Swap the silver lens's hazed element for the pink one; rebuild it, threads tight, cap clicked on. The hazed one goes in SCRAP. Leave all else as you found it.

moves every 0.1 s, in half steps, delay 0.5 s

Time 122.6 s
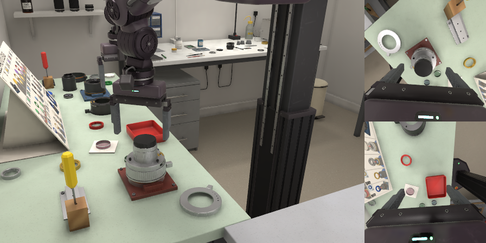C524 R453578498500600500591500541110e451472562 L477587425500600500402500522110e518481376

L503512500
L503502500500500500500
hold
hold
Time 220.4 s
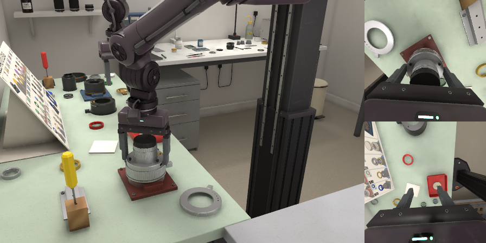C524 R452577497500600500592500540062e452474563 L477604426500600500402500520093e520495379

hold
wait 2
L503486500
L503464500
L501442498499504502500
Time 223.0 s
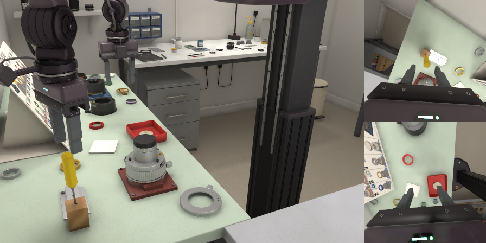C524 R452577497500600500592500540062e452474563 L446573386500600500428500569050e515474378

L496542502497506498500
L496560502497508498500
L498568499497506498500
L503564500
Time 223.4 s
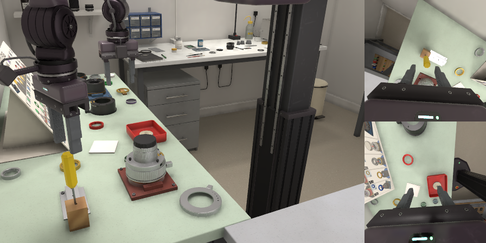C524 R452577497500600500592500540062e452474563 L446573386500600500428500569050e515474378

L506552499499502502500
L506536499
L504524498
L503510500
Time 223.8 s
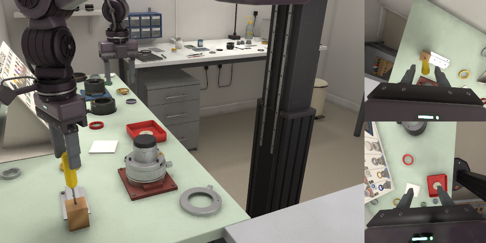C524 R452577497500600500592500540062e452474563 L445584387502600498431503573050e511479383

hold
L504498501
L504498501500500500460
L504498501500500500460
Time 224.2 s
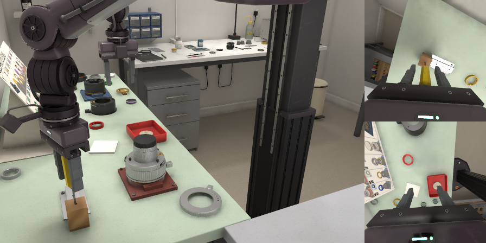C524 R452577497500600500592500540062e452474563 L445595386502600497432503573050e509486388

L504498501500500500460
hold
hold
L504498501500500500463
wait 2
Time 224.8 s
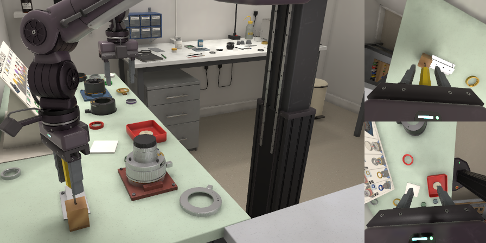C524 R452577497500600500592500540062e452474563 L445596386502600497432503573050e508487388

hold
hold
hold
hold
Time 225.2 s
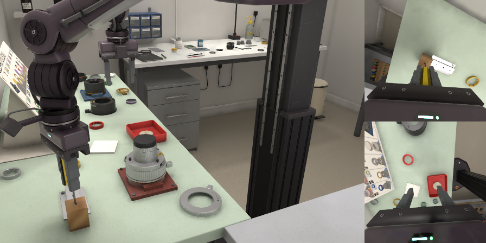C524 R452577497500600500592500540062e452474563 L445596386502600497432503573020e508487388

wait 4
L504484501
L504468501e495478496
L504460501
L503458502
L503458502
L503460502
L504464501
L503472500
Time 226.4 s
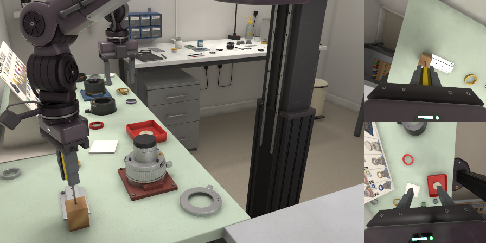C524 R452576497500600500592500540062e452474563 L445591386502600497432503573020e509485387

L503484500
hold
hold
L507494521500476500500
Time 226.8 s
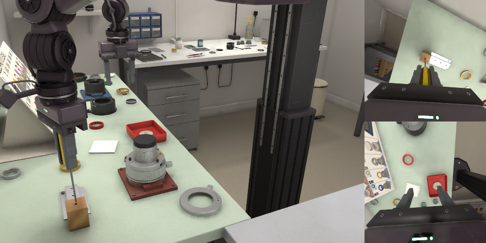C524 R452577497500600500592500540062e452474563 L445583387502600497432503573020e510479384

L511488544500450500500
L516484564502428501500
L523482577502412501500
L537480582502402501500
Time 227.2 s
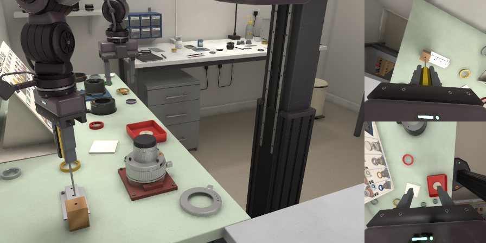C524 R452577497500600500592500540062e452474563 L445580387502600497432503573020e511477383

L551482578500398503500e517518485
L561486568500402503500e522516482
L567488560502408501500e525518481
L563490547500420500500e517500485
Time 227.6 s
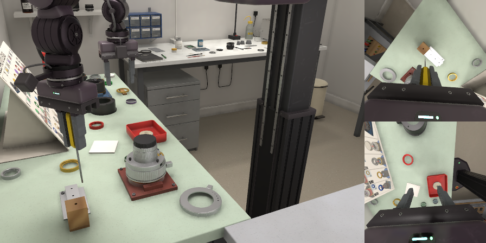C524 R452577497500600500592500540062e452474563 L447578397502600499408502538020e512479382

L551494535500434500500e505478491
L539496525500452500500e498474496
L529498515500468500500e500482497
L515498507500484500500e497488500
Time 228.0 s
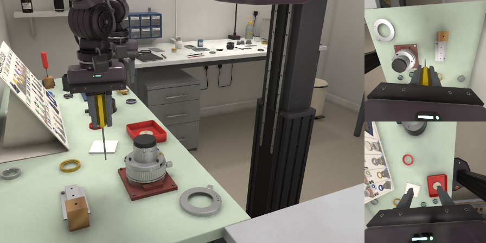C524 R452577497500600500592500540062e452474563 L458574414500600500406500465020e517482378

hold
hold
hold
hold
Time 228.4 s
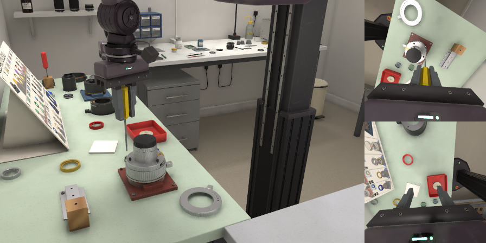C524 R452577497500600500592500540062e452474563 L468573421500600500431500428020e519480375

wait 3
L502506501500452500500e499504502
L503510502500404500500e498506503
L505512504500392500500e500516503
L505512504500392500500e503526502
L503512502500390500500e502526504
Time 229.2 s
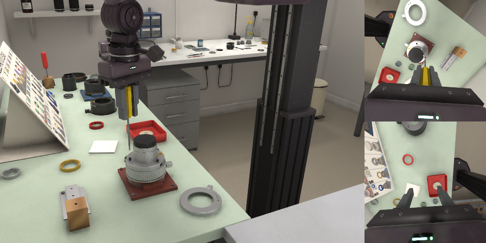C524 R452577497500600500592500540062e452474563 L469573422500600500434500425020e519478374

L502510501500396500500e502524504
L502506501502436501500
hold
L502498501500498500500
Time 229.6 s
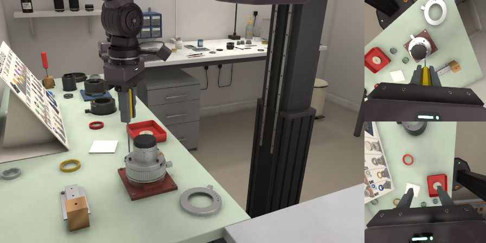C524 R452576497500600500592500540062e452474563 L469575422500600500484500401020e519480375

hold
L503498500
L503500500
L503506500
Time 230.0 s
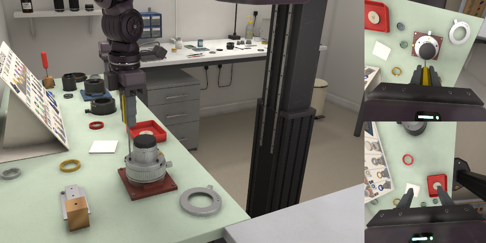C524 R452577497500600500592500540062e451474563 L469578423500600500552500414020e520485375

L504512501500508500500
L504508498500546500500
L504502498500588500500
L502502497500608500500e492478501
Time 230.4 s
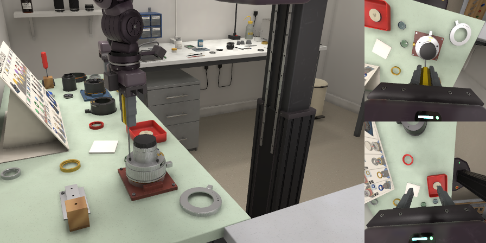C524 R452577497500600500592500540062e452474563 L469578423500600500552500415020e520485375

L502502497500612500500
L502502497500612500500e489474504
L501502498500612500500
L501502498500612500500
